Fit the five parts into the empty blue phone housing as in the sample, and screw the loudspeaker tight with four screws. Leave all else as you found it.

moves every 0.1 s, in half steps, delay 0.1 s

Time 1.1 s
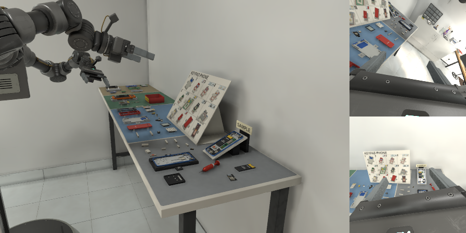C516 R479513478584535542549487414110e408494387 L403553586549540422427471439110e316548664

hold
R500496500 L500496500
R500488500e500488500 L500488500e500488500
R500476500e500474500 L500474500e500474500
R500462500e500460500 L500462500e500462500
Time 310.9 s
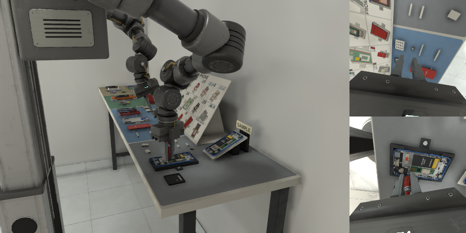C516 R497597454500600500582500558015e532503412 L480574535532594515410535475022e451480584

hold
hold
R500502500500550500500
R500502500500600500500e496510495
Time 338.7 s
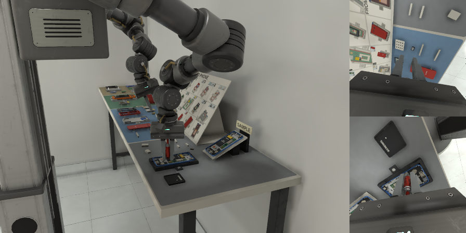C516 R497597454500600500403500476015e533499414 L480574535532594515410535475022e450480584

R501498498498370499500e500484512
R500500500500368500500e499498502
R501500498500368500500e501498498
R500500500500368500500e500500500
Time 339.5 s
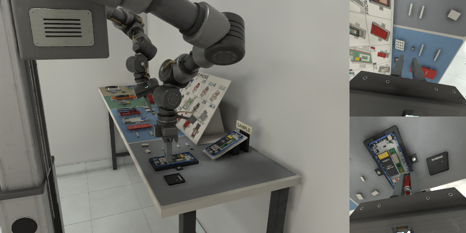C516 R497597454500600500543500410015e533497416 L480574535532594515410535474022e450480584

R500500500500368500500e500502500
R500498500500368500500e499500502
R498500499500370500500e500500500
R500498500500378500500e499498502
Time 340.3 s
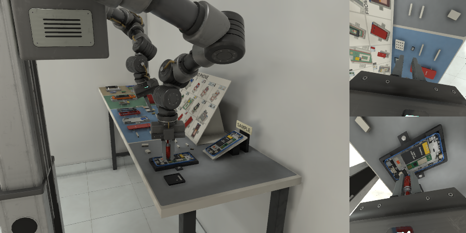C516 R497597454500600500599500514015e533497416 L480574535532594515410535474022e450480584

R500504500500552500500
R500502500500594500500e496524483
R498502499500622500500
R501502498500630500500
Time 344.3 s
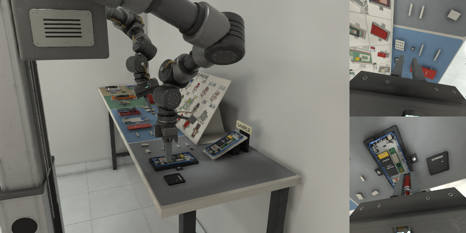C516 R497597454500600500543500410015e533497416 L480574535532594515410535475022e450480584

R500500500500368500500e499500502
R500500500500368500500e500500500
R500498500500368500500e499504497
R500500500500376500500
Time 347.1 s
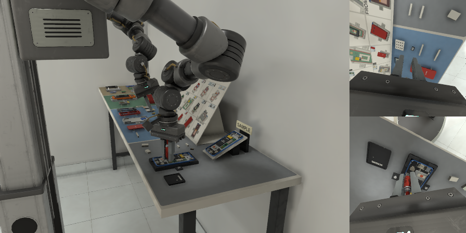C516 R497597454500600500424500565015e531507409 L480574535532594515410535475022e450480584

hold
hold
R500500500
R500496500500492500500
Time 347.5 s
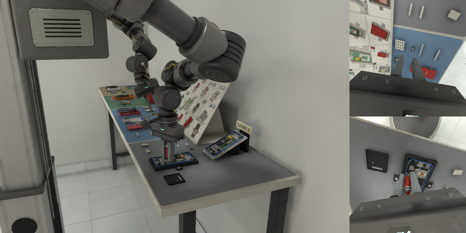C516 R497597454500600500426500567015e531507409 L480574535532594515410535475022e450480584

R500496500500450500500
R500496500500404500500e507470519
R500498500500374500500
R500498500500370500500
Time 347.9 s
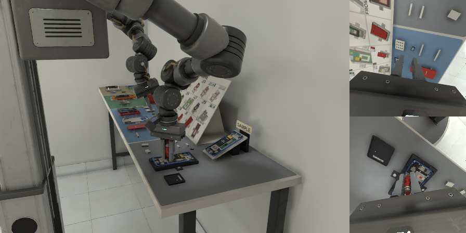C516 R497597454500600500402500521015e533503412 L480574535532594515410535475022e450480584

R500500500500368500500e505462526
R500500500500370500500
R500500500500368500500e502482513
R498498499500370500500e500500500
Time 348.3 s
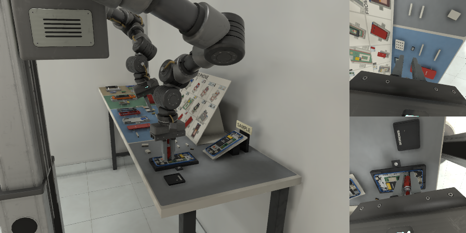C516 R497597454500600500422500437015e533497416 L480574536532594515410535474022e450480584

R500498500500368500500e499500502
R500498500500368500500e499500502
R502500501500370500500e500496504
R500500500500368500500e500500500
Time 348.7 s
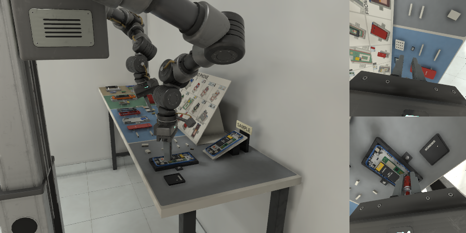C516 R497597454500600500500500400015e533497416 L480574535532594515410535475022e450480584

R500500500500368500500e499506497
R498500499500370500500e498504499
R500500500500370500500e498504499
R500498500501368498500e499498502
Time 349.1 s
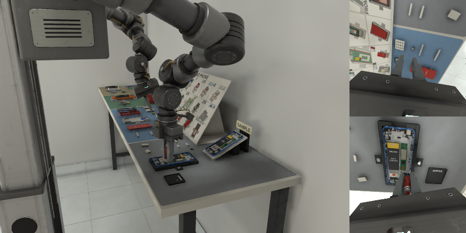C516 R497597454500600500578500437015e533497416 L480574535532594515410535475022e450480584

R500500500500368500500e500500500
R500500500500376500500e501496503
R500500500500418500500
R500500500500464500500
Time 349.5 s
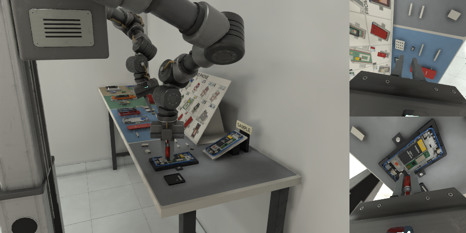C516 R497597454500600500599500510015e533497416 L480574535532594515410535474022e450480584

R500502500e500510493
R500506500500510500500e497522486
R499506497500550500500
R499502497500594500500e496526483
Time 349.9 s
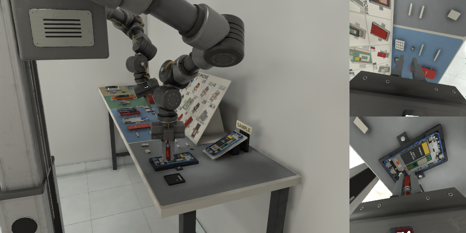C516 R497597454500600500600500502015e533500414 L480574535532594515410535475022e450480584

R499502497500622500500
R500502500500630500500e494528482
R500502500500632500500e496516491
R500502500500634500500e497510493
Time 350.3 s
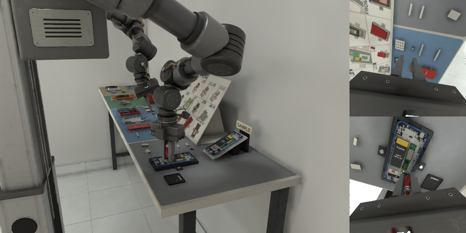C516 R497597454500600500567500426015e532504411 L480574535532594515410535475022e450480584

R501502498500632500500e500500500
R501502498500632500500e498506496
R501502498500632500500e500502500
R501504498500632500500e498504499
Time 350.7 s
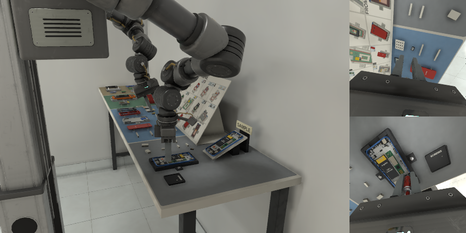C516 R497597454500600500484500401015e532505411 L480574536532594515410535474022e450480584

R498502499501632498500e499500502
R498502499500632500500e499500502
R498504499500632500500e500502500
R500502500502632501500e502498501
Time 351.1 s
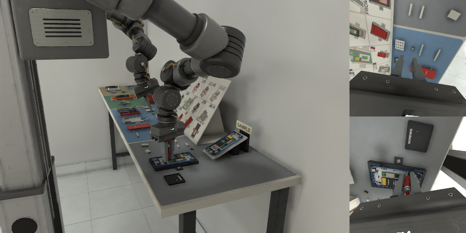C516 R497597454500600500413500450015e532505411 L480574535532594515410535475022e450480584

R498502499500632500500e499502497
R498502499500632500500e500500500
R498504499500632500500
R500504500502624501500e497520486
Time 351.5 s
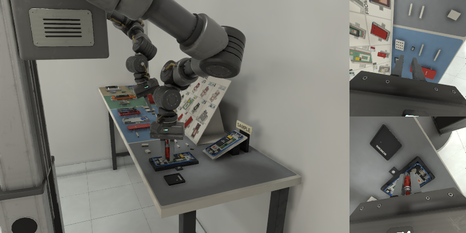C516 R496597454500600500407500535015e532506411 L480574535532594515410535475022e450480584

R500504500502584501500
hold
R501504498500508500500
hold
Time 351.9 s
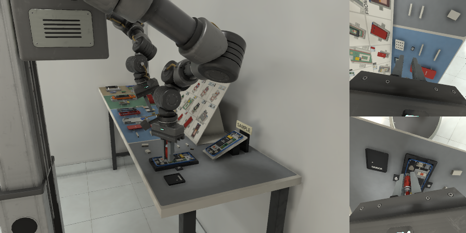C516 R496597454500600500426500567015e531508409 L480574535532594515410535475022e450480584

hold
R500500500
R500496500500492500500
R500496500500450500500
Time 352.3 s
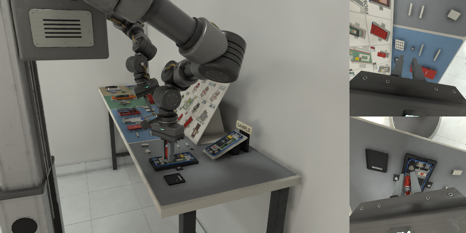C516 R497597454500600500425500566015e531507409 L480574535532594515410535475022e450480584

R500496500500404500500
R500498500500378500500e508464521
R501498498498370499500
R501500498498368499500
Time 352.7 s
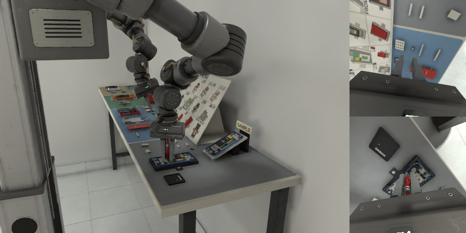C516 R497597454500600500400500499015e533502413 L480574535532594515410535475022e450480584

R500500500500368500500
R500500500500368500500e502480513
R500498500500370500500e502486508
R498500499500368500500e500496504
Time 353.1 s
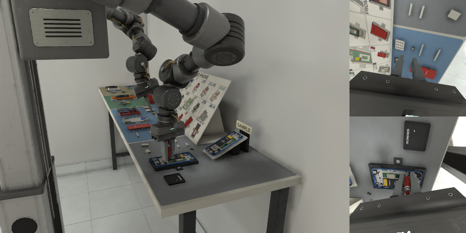C516 R497597454500600500438500422015e533497416 L480574535532594515410535474022e450480584

R500500500500368500500e500502500
R500500500500370500500e499498502
R502498501498368499500e500500500
R500498500500368500500e501496503
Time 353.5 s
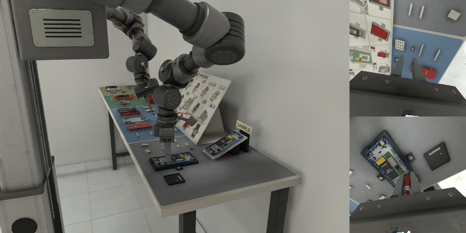C516 R497597454500600500522500402015e533497416 L480574535532594515410535475022e450480584

R500500500500368500500e500502500
R500500500500368500500e500500500
R500500500500368500500e498502499
R500500500500368500500e499504497
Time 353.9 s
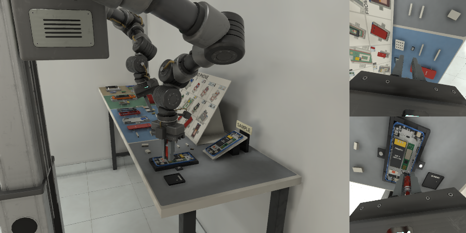C516 R497597454500600500590500456015e533497416 L480574535532594515410535475022e450480584

R500500500500378500500
R498500499500418500500
R500498500500464500500
R498502499
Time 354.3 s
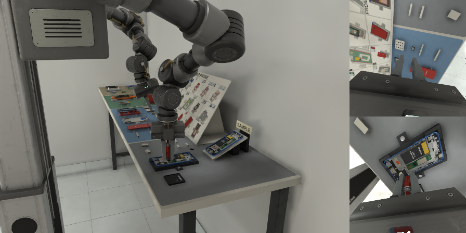C516 R497597454500600500599500513015e533496417 L480574535532594515410535475022e450480584

R500504500500510500500
R500506500500550500500
R501504498500594500500
R501502498500624500500
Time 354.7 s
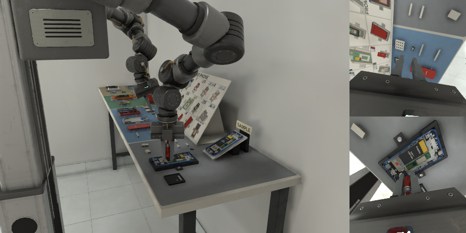C516 R497597454500600500599500483015e533499415 L480574535532594515410535475022e450480584

R501502498500632500500e495532478
R501502498500632500500
R500504500501632498500e495524485
R498504499501632498500e497514493
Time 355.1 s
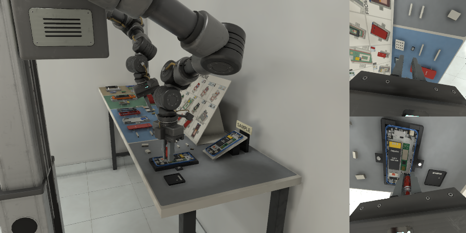C516 R497597454500600500549500413015e532504411 L480574535532594515410535474022e450480584

R498504499500632500500e500502500
R500504500502632501500e499504497
R501504498502632501500e500500500
R501504498500632500500e499504497
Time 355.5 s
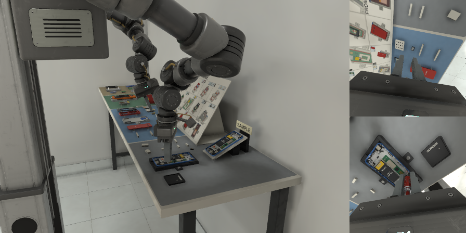C516 R497597454500600500463500407015e532505411 L480574535532594515410535475022e450480584

R499504497500632500500e500500500
R499504497500634500500e498502499
R499504497500634500500e499502497
R500504500502634501500e500500500
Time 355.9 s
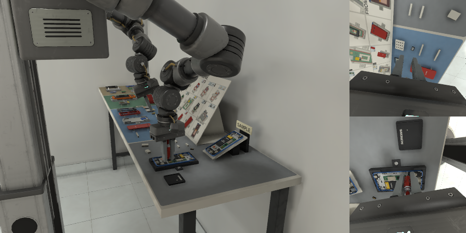C516 R497597454500600500405500470015e532505411 L480574535532594515410535475022e450480584

R500504500502634501500e499506497
R500504500500632500500
R500504500500624500500e494522487
R500504500502582501500
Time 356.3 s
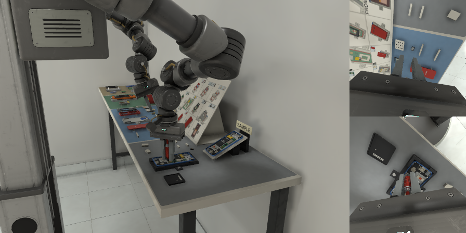C516 R497597454500600499416501554015e531507410 L480574535532594515410535475022e450480584

R500504500502538501500
hold
hold
hold
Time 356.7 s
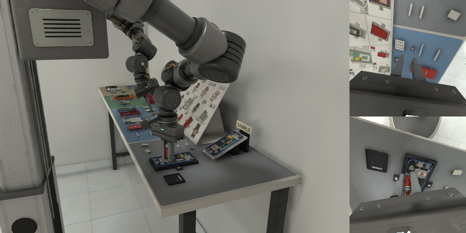C516 R497597454500600500426500567015e531508409 L480574535532594515410535475022e450480584

R500500500
R500496500500492500500
R500496500500450500500e507480511
R498496499500404500500
R500498500500376500500
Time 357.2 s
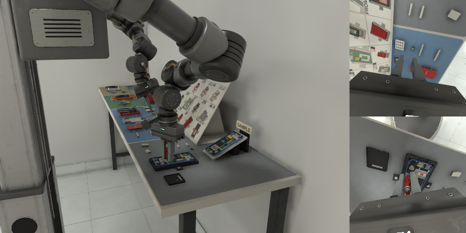C516 R497597454500600500414500551015e532505411 L480574535532594515410535475022e450480584

R501498498498370499500e507462523
R500500500498370499500
R500500500500370500500
R500500500500370500500e503482511
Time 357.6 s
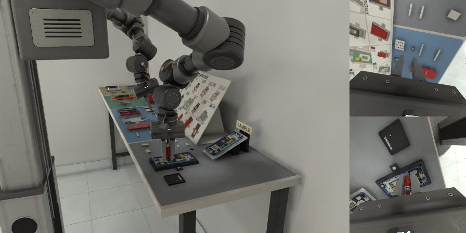C516 R497597454500600500406500466015e533498415 L480574535532594515410535475022e450480584

R500498500500368500500e501494503
R500498500498368499500e501496503
R501500498498368499500e500502500
R500500500500368500500e501496503
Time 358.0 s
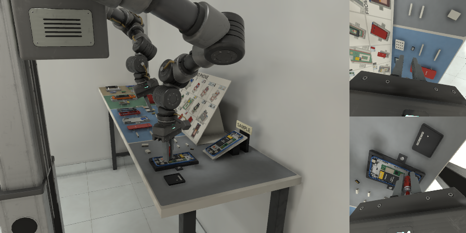C516 R497597454500600500467500406015e533497416 L480574535532594515410535474022e450480584

R500500500500368500500e501500498
R502500501500368500500e500504496
R500500500500370500500e498504499
R500500500500370500500e498504499
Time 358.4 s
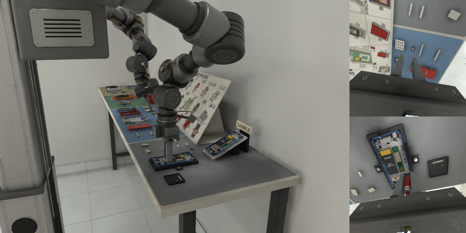C516 R497597454500600500553500415015e533497416 L480574535532594515410535475022e450480584

R498498499500368500500e499498502
R498500499500368500500e500500500
R500500500500378500500e501496503
R500500500500418500500
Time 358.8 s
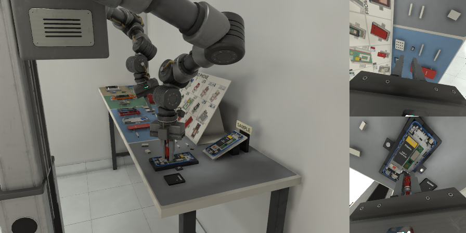C516 R497597454500600500599500488015e533497416 L480574535532594515410535474022e450480584

Re500500500
R500502500e497512493
R500506500500510500500e496522488
R500506500500550500500
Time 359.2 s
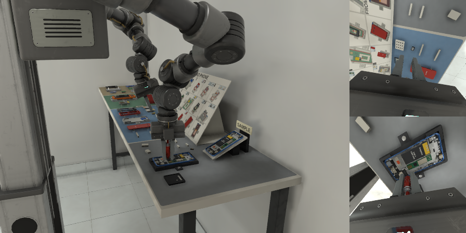C516 R497597454500600500599500513015e533498415 L480574535532594515410535475022e450480584

R499504497500594500500e495526485
R499504497500622500500
R501504498500632500500
R501506498500634500500e494524487
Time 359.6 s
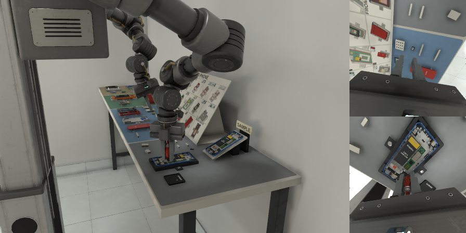C516 R497597454500600500588500453015e532504411 L480574535532594515410535475022e450480584

R501506498500634500500e497512493
R501506498500632500500e500502500
R501506498500634500500e499506497
R501506498500634500500e500500500
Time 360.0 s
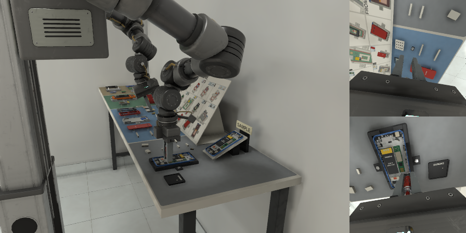C516 R497597454500600500518500402015e532505411 L480574535532594515410535475022e450480584

R499506497500634500500e498504499
R499506497500632500500e498502499
R499506497500634500500e500502500
R499506497500632500500e499504497
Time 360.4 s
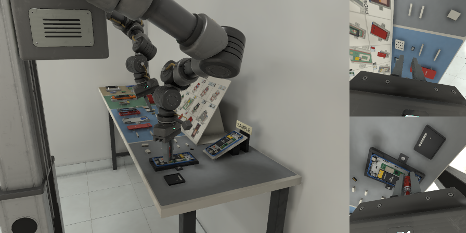C516 R497597454500600500435500424015e532505411 L480574535532594515410535475022e450480584

R499506497500632500500e500502500
R499506497500634500500e498506496
R498506499502636501500e498502499
R500506500502636501500
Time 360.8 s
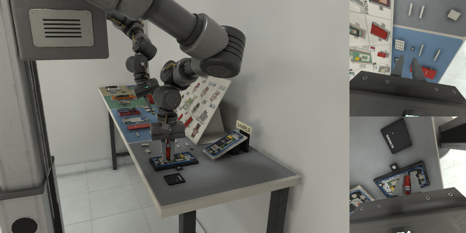C516 R497597454500600500400500502015e532505411 L480574535532594515410535475022e450480584

R500506500502626501500e494522487
R500506500500584500500
R501506498500538500500
hold
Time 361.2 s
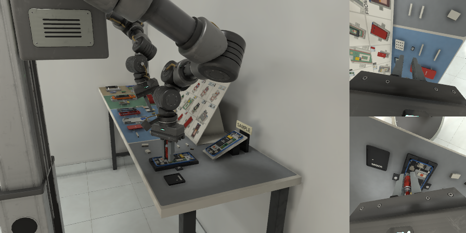C516 R497597454500600500424500566015e531508409 L480574535532594515410535475022e450480584

hold
hold
R500500500
R498494499500494500500e507478511
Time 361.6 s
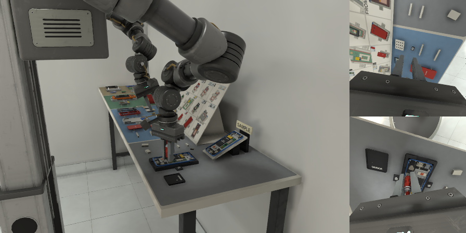C516 R497597454500600500426500567015e531508409 L480574535532594515410535475022e450480584

R496492500500454500500e510462522
R493492500500412500500e508458529
R491498499500386500500e504474521
R489498498500380500500e500480519
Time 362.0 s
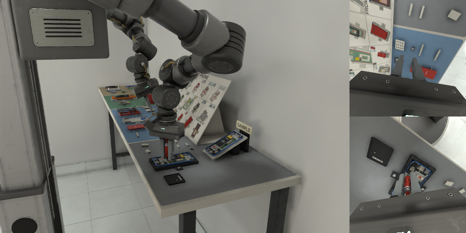C516 R495596454500600500403500525015e533501413 L480574536532594515410535474022e450480584

R492498498498380499500e499476521
R491498499498380499500e498476522
R489500498498380499500e497488517
R489500498499378502500e497502505
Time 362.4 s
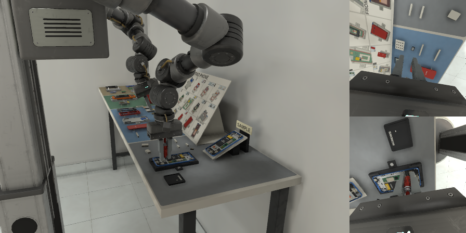C516 R494596454500600500416500446015e532498417 L480574535532594515410535474022e450480584

R488500500499378502500e496508500
R488500500500378500500e495504504
R489500498501380498500e495504504
R489500498500378500500e497500505
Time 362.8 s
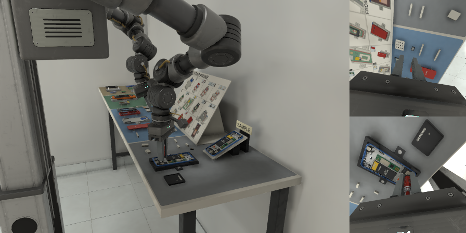C516 R491596454500600500483500401015e531498418 L480574535532594515410535475022e450480584

R488500500500380500500e495504504
R488500500500380500500e494502506
R488500500500380500500e494510501
R488500500500380500500e494502506
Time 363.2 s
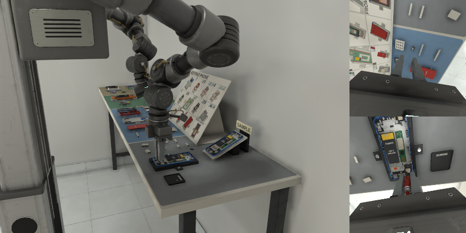C516 R489596454500600500561500420015e531499418 L480574536532594515410535474022e450480584

R489500498500380500500e494508501
R491498499500378500500e496498507
R489500498500378500500e494508501
R491500499500386500500e496500507
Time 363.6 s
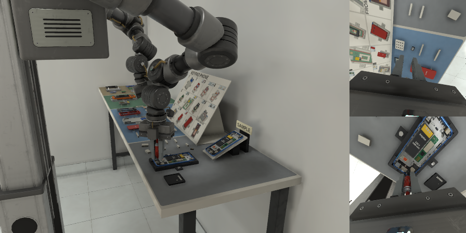C516 R487596454500600500600500490015e530500419 L480574535532594515410535474022e450480584

R494500499500424500500e497500505
R498500499
R500502500
R500506500500510500500
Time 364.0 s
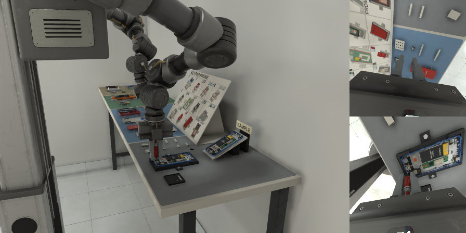C516 R486596454500600500597500524015e529500420 L480574535532594515410535475022e450480584

R500506500500550500500
R500502500500594500500
R500502500500622500500e496524483
R501502498500630500500
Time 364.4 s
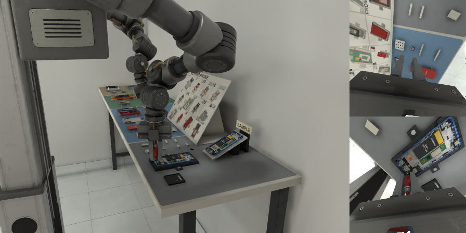C516 R486597454500600500596500472015e529504417 L480574535532594515410535475022e450480584

R501502498500632500500e497516489
R501502498500632500500e499510494
R501502498500632500500e498504499
R501504498500632500500e498504499
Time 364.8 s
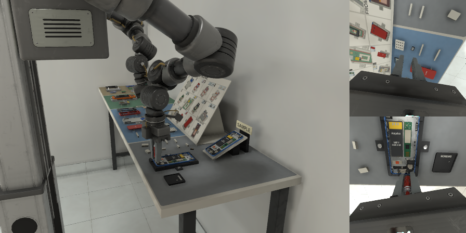C516 R487597454500600500538500408015e528506416 L480574535532594515410535475022e450480584

R501504498500632500500e499498502
R501502498500630500500e498502499
R501502498500632500500e499500502
R499504497500632500500e498506499
